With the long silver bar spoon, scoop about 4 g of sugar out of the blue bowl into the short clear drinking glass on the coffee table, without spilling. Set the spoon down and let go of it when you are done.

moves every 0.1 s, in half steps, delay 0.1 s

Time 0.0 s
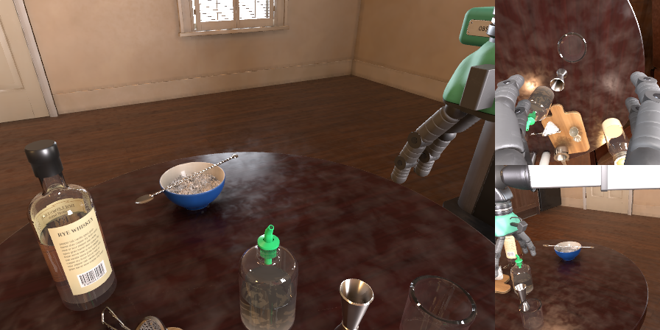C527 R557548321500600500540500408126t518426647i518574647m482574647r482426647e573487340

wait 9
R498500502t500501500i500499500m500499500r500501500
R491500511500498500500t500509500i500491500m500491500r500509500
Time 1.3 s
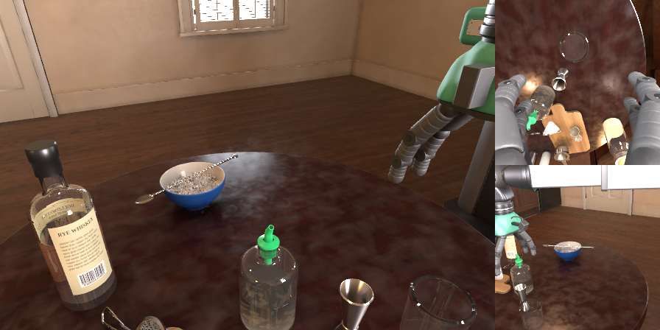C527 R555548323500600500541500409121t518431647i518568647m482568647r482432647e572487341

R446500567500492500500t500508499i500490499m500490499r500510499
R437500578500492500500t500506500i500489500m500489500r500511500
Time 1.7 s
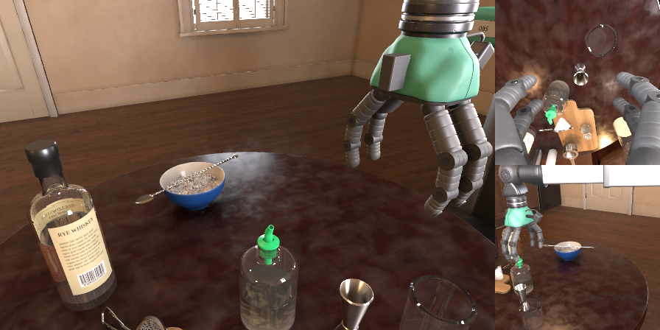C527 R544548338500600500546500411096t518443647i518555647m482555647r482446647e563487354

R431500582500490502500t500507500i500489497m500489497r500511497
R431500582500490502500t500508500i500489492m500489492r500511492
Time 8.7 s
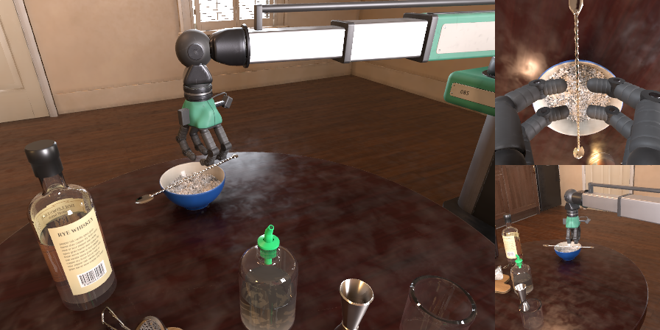C527 R476588423500600500574500432021t518482630i518518630m482518630r482482630e500527429

R498500496
R495500494
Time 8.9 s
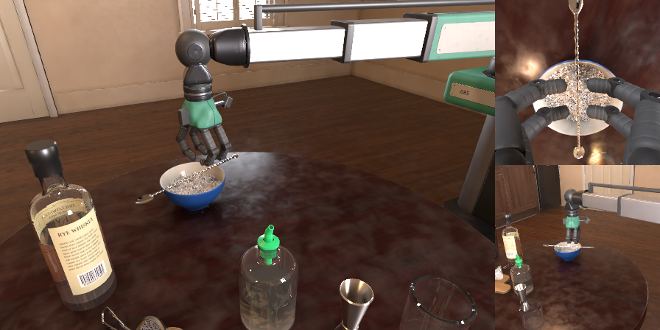C527 R476588423500600500573500432021t518482630i518518630m482518630r482482630e500527429

hold
R498500498
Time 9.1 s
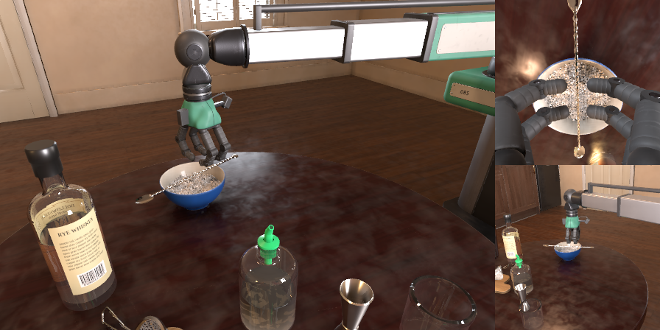C527 R475588422500600500573500432021t518482630i518518630m482518630r482482630e499527428

hold
hold
hold
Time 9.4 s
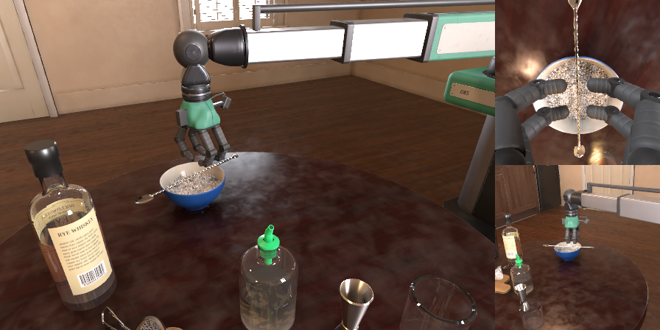C527 R475588422500600500573500432021t518482630i518518630m482518630r482482630e499527428

R500504500
R500518500e502518502
R500532500e502532502
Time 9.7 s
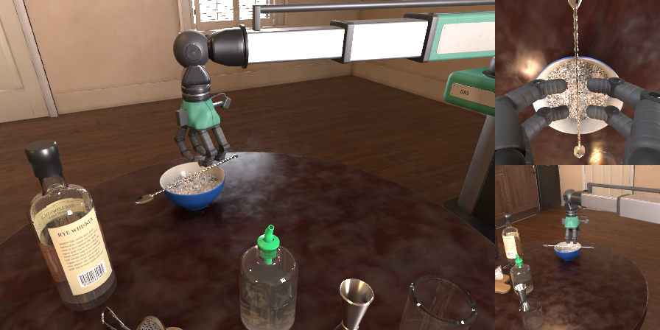C527 R475589422500600500573500432021t518482630i518518630m482518630r482482630e499527428

R500540500e502538502
R500534500e502534502
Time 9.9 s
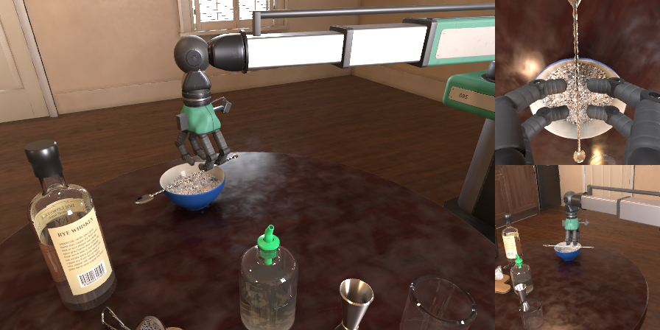C527 R475592422500600500573500432021t518482630i518518630m482518630r482482630e499531428

R500518500e502518500
R500504500
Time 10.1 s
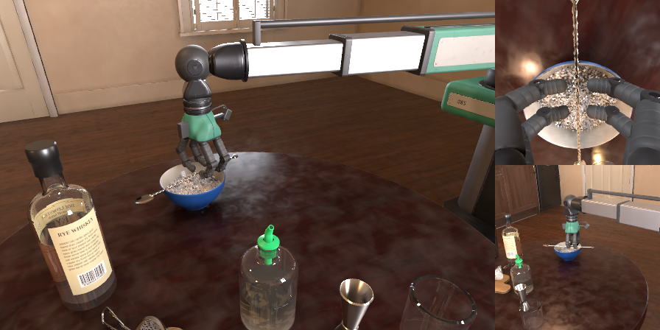C527 R475596422500600500573500432021t518482630i518518630m482518630r482482630e499535428

hold
hold
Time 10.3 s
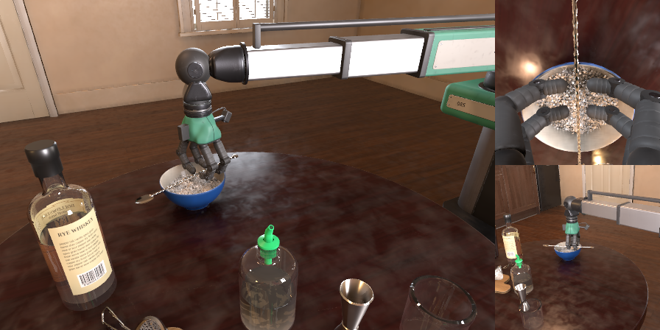C527 R475597422500600500573500432021t518482630i518518630m482518630r482482630e499535428

hold
Rt500506500i500495500m500495500r500505500
hold
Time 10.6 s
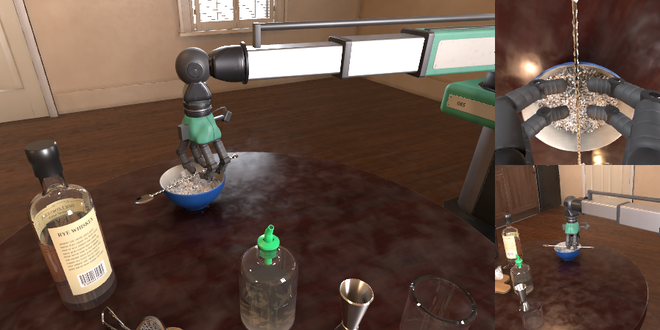C527 R475596422500600500573500432021t518482630i518518630m482518630r482482630e499535428

hold
Rt500503500i500495500m500495500r500505500
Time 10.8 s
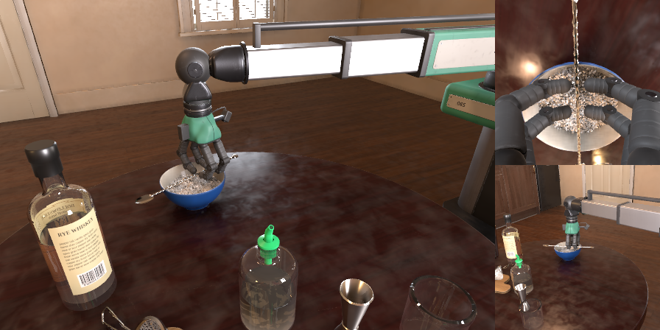C527 R475597422500600500573500432012t518487630i518515630m482515630r482485630e499535428

Rt500502500i500495500m500495500r500505500
Rt500503500
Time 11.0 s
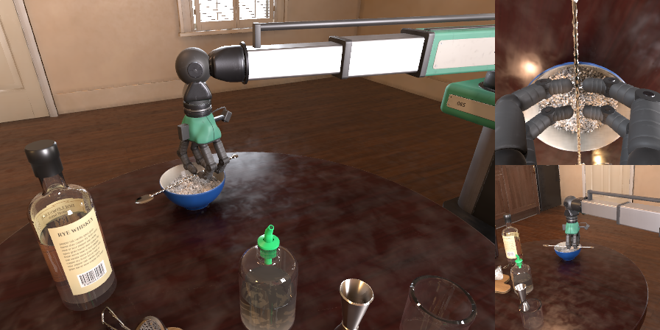C527 R475597422500600500573500432009t518488630i518512630m482512630r482488630e499535428

Rt500503500i500495500m500495500r500505500
Rt500504500i500495500m500495500r500505500
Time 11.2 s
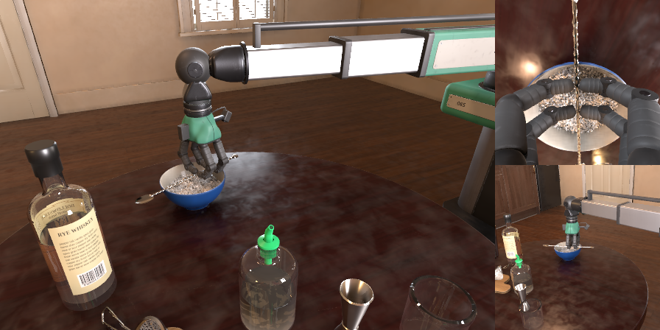C527 R475597422500600500573500432004t518489630i518510630m482510630r482490630e499535428

Rt500504500i500495500m500495500r500505500
Rt500499500i500499500m500499500r500501500
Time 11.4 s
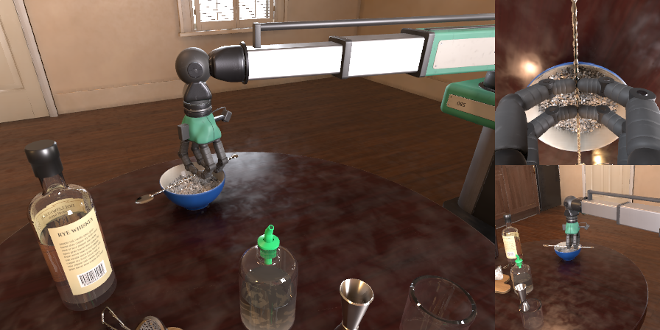C527 R475596422500600500573500432000t518492631i518508631m482508631r482492631e499535428

Rt500502498i500494496m500494496r500506496
Rt500506495i500489492m500489492r500512492
Rt500509494i500486490m500486490r500515490
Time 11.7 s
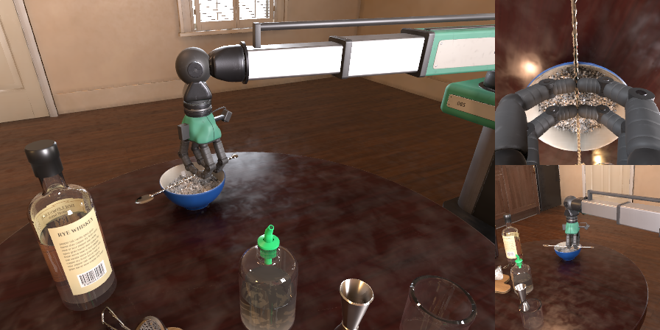C527 R475596422500600500573500432000t518491630i518507631m482507631r482492631e499535428

Rt500506496i500489493m500489493r500513492
Rt500503498i500493496m500493496r500508496
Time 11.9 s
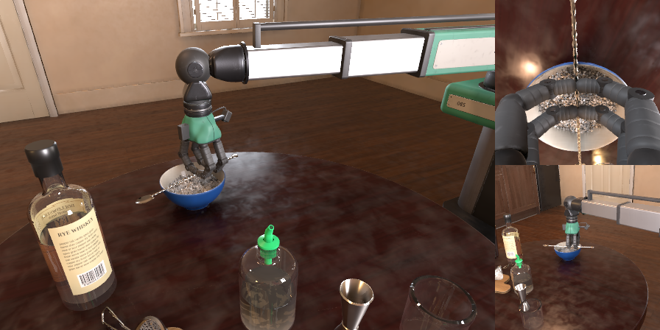C527 R475596422500600500573500432000t518492629i518506630m482507630r482493630e499535428

Rt500501500i500496498m500496498r500504498
hold
